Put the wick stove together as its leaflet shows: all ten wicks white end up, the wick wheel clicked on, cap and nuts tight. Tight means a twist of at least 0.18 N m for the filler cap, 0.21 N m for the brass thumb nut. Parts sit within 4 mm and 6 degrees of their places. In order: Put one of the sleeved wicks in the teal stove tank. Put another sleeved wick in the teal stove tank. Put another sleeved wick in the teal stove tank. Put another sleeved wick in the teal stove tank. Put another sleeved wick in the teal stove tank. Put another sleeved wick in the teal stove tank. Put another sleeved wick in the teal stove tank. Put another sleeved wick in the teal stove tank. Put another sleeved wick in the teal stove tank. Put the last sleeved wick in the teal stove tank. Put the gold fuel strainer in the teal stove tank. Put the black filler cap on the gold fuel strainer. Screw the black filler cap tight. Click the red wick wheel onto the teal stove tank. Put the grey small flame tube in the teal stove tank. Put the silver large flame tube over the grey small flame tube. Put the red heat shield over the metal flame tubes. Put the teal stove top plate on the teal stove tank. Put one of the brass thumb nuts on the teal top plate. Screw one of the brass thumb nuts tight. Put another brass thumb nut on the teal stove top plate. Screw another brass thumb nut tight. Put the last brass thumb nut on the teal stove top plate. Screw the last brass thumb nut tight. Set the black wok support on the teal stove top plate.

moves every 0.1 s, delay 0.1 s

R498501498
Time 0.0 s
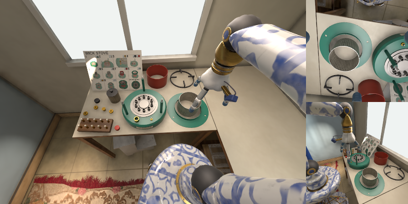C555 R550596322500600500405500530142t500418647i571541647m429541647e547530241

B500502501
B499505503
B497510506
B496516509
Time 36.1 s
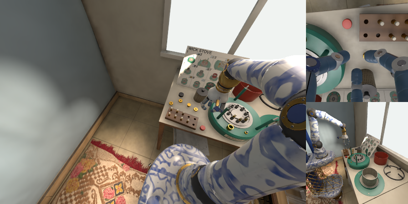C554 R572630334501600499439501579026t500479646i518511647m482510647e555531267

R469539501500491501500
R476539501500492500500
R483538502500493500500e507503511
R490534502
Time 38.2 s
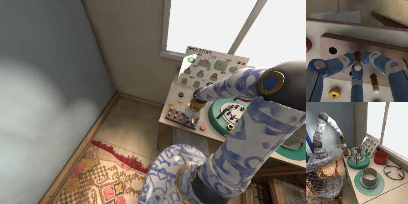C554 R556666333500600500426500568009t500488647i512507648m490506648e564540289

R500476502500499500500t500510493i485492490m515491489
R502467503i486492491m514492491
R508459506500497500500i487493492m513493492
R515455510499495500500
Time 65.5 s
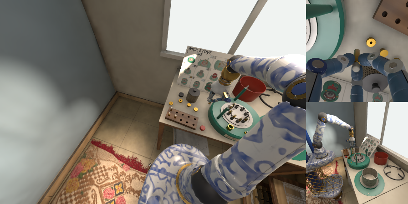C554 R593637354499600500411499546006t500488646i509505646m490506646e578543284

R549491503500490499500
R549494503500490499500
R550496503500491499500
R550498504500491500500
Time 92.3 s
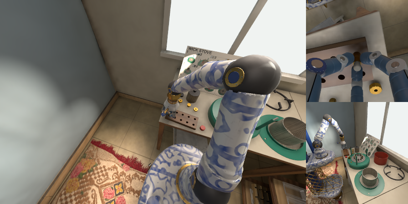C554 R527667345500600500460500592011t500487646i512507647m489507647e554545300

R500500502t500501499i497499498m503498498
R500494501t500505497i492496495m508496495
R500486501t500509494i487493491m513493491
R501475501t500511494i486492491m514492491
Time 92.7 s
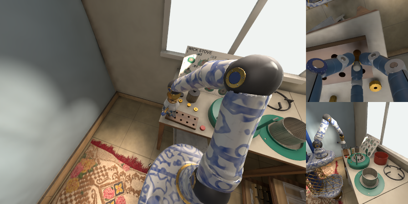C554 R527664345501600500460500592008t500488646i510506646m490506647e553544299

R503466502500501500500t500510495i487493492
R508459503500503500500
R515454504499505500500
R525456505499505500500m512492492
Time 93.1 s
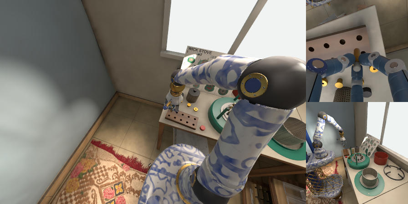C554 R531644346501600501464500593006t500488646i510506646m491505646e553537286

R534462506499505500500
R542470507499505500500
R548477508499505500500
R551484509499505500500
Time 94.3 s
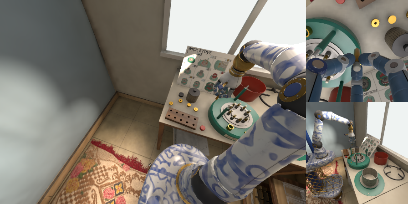C554 R597620350499600500486500599006t500488646i510506646m491505646e569537280

R551493489499506499500e513500490
R551492487500506499500
R552494485500505499500
R550500483500505499500
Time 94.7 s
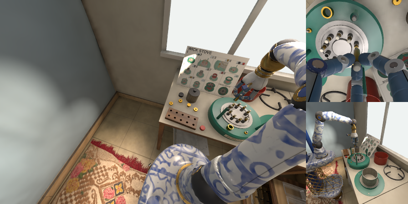C554 R617617345500600500493500600006t500488646i510505646m491505646e575539279

R549507483500505500500
R546519485500505500500
R540530488499505499500
R528538492499504499500
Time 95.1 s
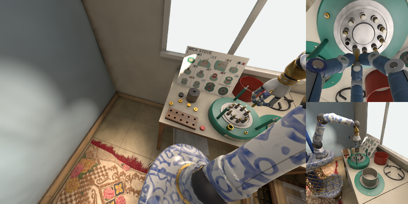C554 R640624337499600500502500600006t500488646i510505646m491505646e588546281

R516541496500504499500
R508537498
R503530500
R501522501
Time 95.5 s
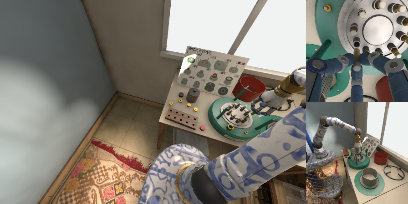C554 R645639335500600500506500600006t500488646i510505646m491505646e592550282

R500514502
R500507502
R500503502
hold
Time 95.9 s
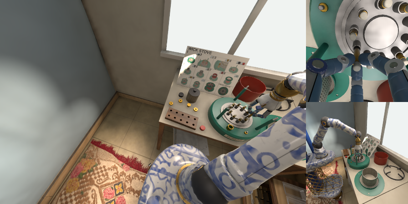C554 R645644335500600500506500600006t500488646i510505646m491505646e594551283

hold
R500501501
R500502501
R500504501
R500505501
R500506501
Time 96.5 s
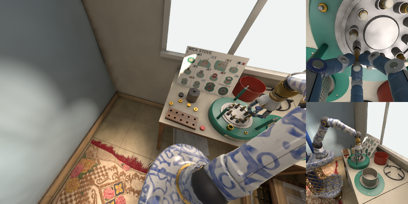C554 R645645335500600500506500600006t500488646i510505646m491505646e594552283

R500506501
R500506501
R500506502
R500506502
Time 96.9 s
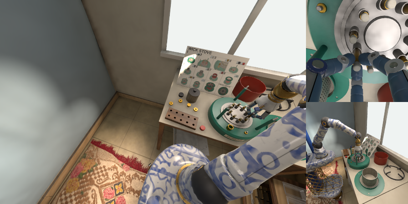C554 R645647335500600500506500600006t500488646i510505646m491505646e594552284

R500506501
R500506501
R500506501
R500506502
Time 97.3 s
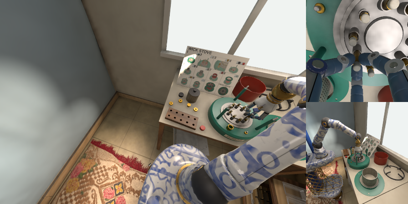C554 R645649335500600500506500600006t500488646i510505646m491505646e595553284

R500506502
R500506502
R500506501
R500505501
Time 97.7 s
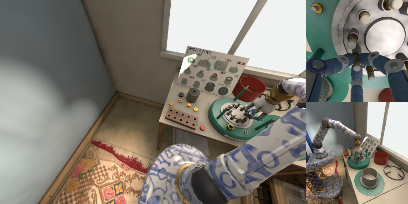C554 R645651335500600500506500600006t500488646i510505646m491505646e595553285

R500504501t500510495m511492493
hold
hold
hold
R500501502t500505498i494496497m506496497
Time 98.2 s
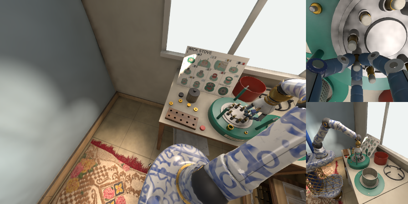C554 R645652335500600500506500600006t500488646i510505646m491505646e596554285

R500500502t500499500i499500500m501500500
Ri501500500m499500500
R500499501t500499500i501501500m499501500
R500494501t500498499i502501499m498501499
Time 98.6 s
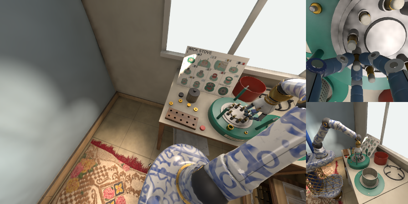C554 R645651335500600500506500600010t500486646i511506647m489506647e595553285

R499487502t500498499i502501499m498501499
R495479507500501500500t500491500i508505500m491505500
R488476513500502500500t500488501i511507501m488507501
R476481524500503500500
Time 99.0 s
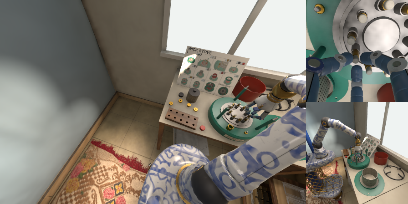C554 R643644336500600500507500600020t500481646i516509646m485508646e592550284

R466489533500505500500
R461496537500506500500t500498500
R460501537500506501500
R458503535500506501500
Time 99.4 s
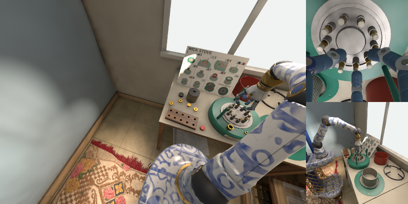C554 R630639348501600500513500599037t500473647i523513647m477513647e586549288

R457504532500506500500
R454503528500506500500
R451503524500506500500
R450504519501505500500
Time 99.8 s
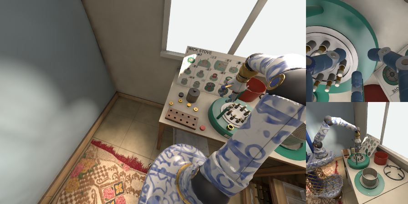C554 R608640363500600500524500597038t500473647i523514647m476513647e577549297

R449504515501505500500e479488494
R447506510500506501500
R448509507500506501500
R450516507500505500500
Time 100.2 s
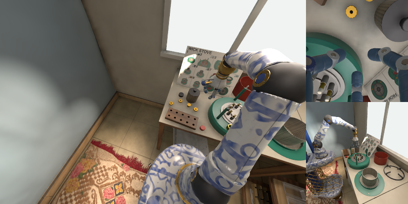C554 R584642368500600500532500595038t500473647i523514647m476513647e568547298

R456525506500505500500
R467534505500506501500
R478538503500505501500
R489535502
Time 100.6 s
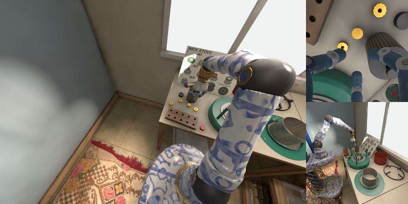C554 R567653369500600500540500591038t500473647i523514647m476513647e563550304

R495529502
R499521501
R500515502
R500508502
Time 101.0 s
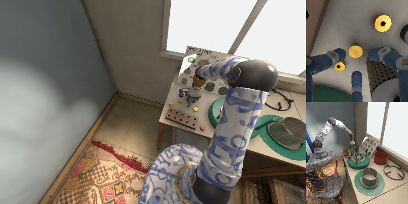C554 R565664369500600499541500591038t500473647i523514647m476513647e563553308

R500503502500501500500
R500501501
hold
hold
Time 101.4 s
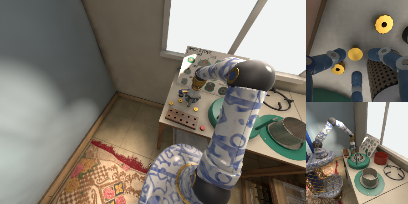C554 R565665369500600500542500591038t500473647i523514647m476513647e563554309

R501503501
R501507500500499500500
R501514499
R501520500
R501518501
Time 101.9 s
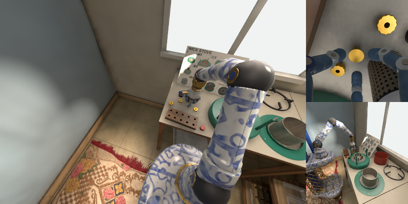C554 R565668369500600500541500591038t500473647i523514647m476513647e564555310

R500513501
R500508501
hold
hold
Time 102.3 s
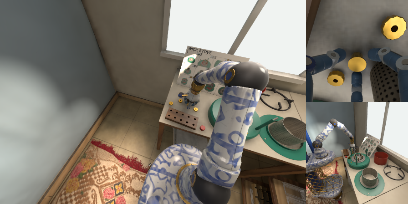C554 R565674368500600500541500591038t500473647i523514647m476513647e564557312

hold
R499502502t500505500i495497500m505497500
R499503502
Rt500505500i495497500m505497500
Rt500505500i495497500m505497500
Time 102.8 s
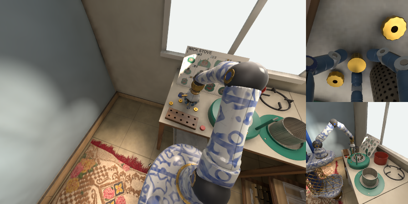C554 R565674369500600500541500591031t500476647i521512647m479512647e564557312

Rt500505500i495497500m505497500
Rt500505500i495497500m505497500
Rt500505500i495497499m506497499
Rt500505500i495497499m506497499
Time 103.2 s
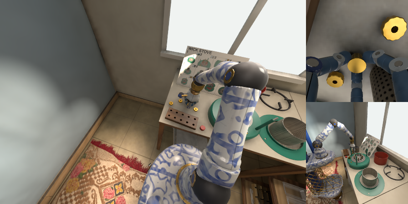C554 R565674369500600500541500591019t500482647i515509647m484509647e564558312

Rt500502499i496498498m504498498
Rt500505497i492495496m508496496
Rt500508495i488493493m512493493
hold
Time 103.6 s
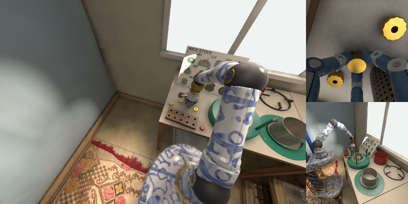C554 R565674369500600500541500591017t500483647i514508647m486508647e564557312

hold
R500500501
R500494501
R501486501
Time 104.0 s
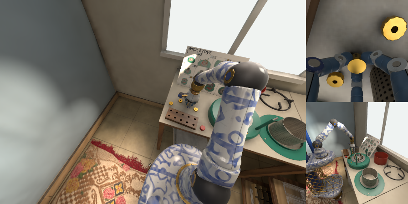C554 R565674368500600500541500591015t500484646i513507647m486507647e564557311

R501475500
R502466499
R506457495500500500500
R511450491
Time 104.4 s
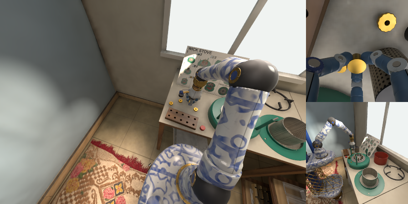C554 R566663368500600500541500591015t500484646i513507646m486507647e563552306

R517446484
R522447478
R528452473
R533457468
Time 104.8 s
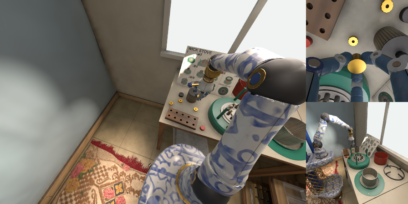C554 R574636359500600501541499591015t500484646i513507646m486507647e562539287

R537463464
R539468462
R541473459
R543478457
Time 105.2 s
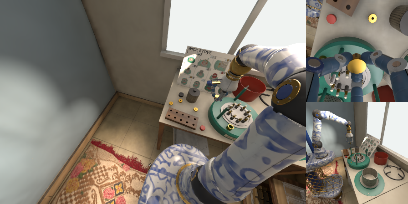C554 R591619343500600501541499591015t500484646i513507646m486507647e560533272

R545483456
R544492457
R540513461
R533533468
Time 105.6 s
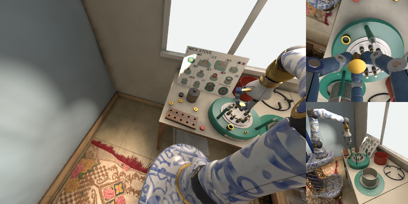C554 R608613326500600501541499591015t500484646i513507646m486507647e559532266

R519549483
R507558495
R500555502
R497547505
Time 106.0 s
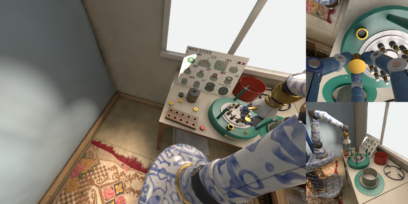C554 R617632316500600501541500591015t500484646i513507646m486507647e566534269

R493536509
R491526512
R494518509
R498513504
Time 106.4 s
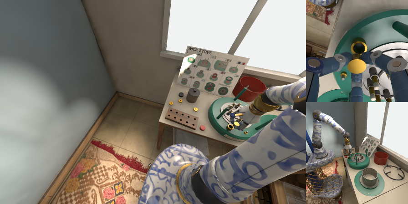C554 R615649320500600500541500591015t500484646i513507646m486507647e572537277

R500508501
Re498496490
hold
hold
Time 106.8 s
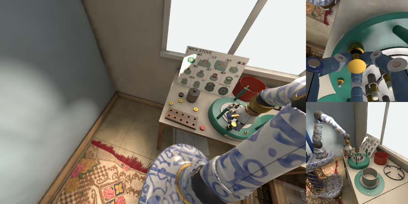C554 R614652320500600500541500591015t500484646i513507646m486507647e573538277

hold
R500503501
R500504500499500501500
R500504501
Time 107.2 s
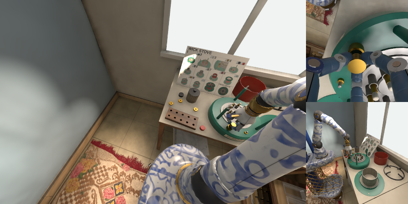C554 R614652320500600500541500591015t500484646i513507646m486507647e574538277

R500505501
R500506501
R500505501
R500505502
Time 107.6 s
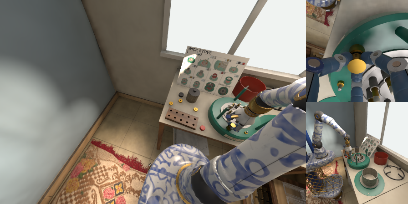C554 R614654320499600499541501591015t500484646i513507646m486507647e575539278

R500505502
R500504501i489495495m511493494
R500502501
hold
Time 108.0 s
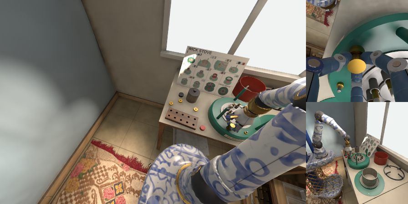C554 R614655320499600500541501591015t500484646i513507646m487507646e575539278

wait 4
R499501501t500506498i492497496m507495496
Rt500502499i498499499m502499499
R500501502t500499500i501500500m500501500
Rt500498500i501500500m499501500
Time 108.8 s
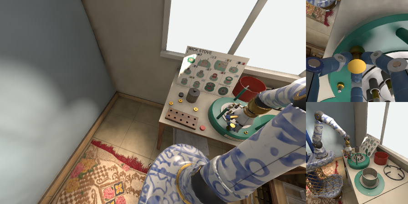C554 R614655320499600500541501591017t500483646i514508647m485508647e575539278

Rt500498500i502501500m499501500
R500501501t500498500i502501500m498501500
Rt500494500i506504500m494503500
Rt500488500i510506500m489506500
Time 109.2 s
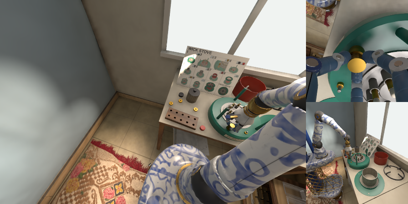C554 R614654320499600500541501591023t500480646i517509647m483509647e575539278

Rt500487500i512507500m488507500
R500500501
R500494501500500499500
R500487500m498502500
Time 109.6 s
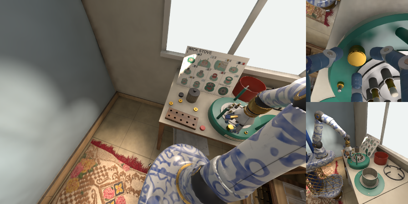C554 R614654319500600500541501591047t500467646i527516647m473515647e575539278

R502480495i501501500
R505473489
R504462490500499500500
R502453495500498500500
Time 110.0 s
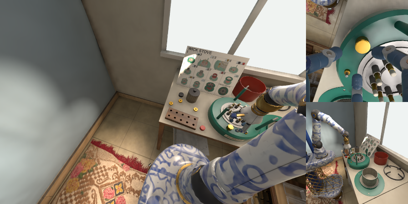C554 R615642316500600500541500591050t500467646i529517647m471517647e570535273

R498451502499496500500
R494453509499494500500
R484465522499493501500
R475478535499493501500
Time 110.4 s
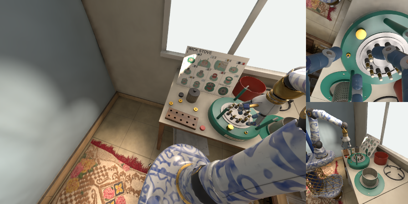C554 R612619320501600500533500594050t500467646i529517647m471517647e561532266

R471492542500493500500
R469502543500493500500
R468508544500493501500
R469512544500492501500
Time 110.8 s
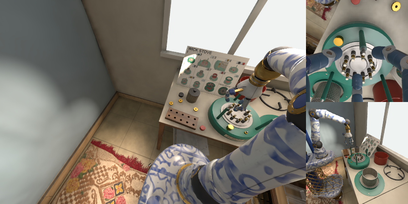C554 R600618335501600500524500597050t500467646i529517647m471517647e561533270

R469514543501492500500
R469515542501493500500
R469515543501493500500
R470515543501493500500
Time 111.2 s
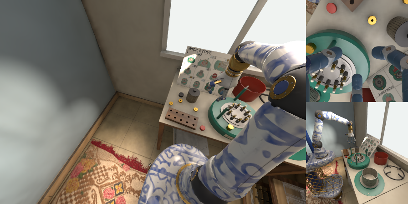C554 R586623354501600499513500599050t500467646i529517647m471517647e563536281

R470516542501492500500
R470518542501492500500
R470520542501493500500
R471523540501493500500
